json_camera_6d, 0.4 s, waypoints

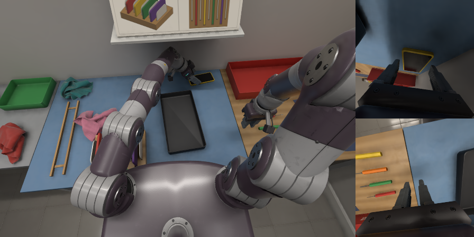R 286 22 639, 0 49 87, -99 10 -6, 23. L 101 -237 888, 62 22 76, -27 -84 47, 77. Base. Head -3 60. Camera 1487, 0 -50 -87
{"right": {"position": [0.286, 0.022, 0.639], "rotation": [0.113, 0.869, -0.482, -0.994, 0.098, -0.057], "gripper": 0.023}, "left": {"position": [0.101, -0.237, 0.888], "rotation": [-0.739, 0.490, 0.461, -0.269, -0.843, 0.466], "gripper": 0.077}, "base": [0.000, 0.000, 0.000], "head": [-0.051, 1.051]}

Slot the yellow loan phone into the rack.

{"right": {"position": [0.286, 0.022, 0.639], "rotation": [0.113, 0.869, -0.482, -0.994, 0.098, -0.057], "gripper": 0.023}, "left": {"position": [0.101, -0.228, 0.903], "rotation": [-0.739, 0.491, 0.461, -0.269, -0.843, 0.466], "gripper": 0.077}, "base": [0.000, 0.000, 0.000], "head": [-0.053, 1.048]}
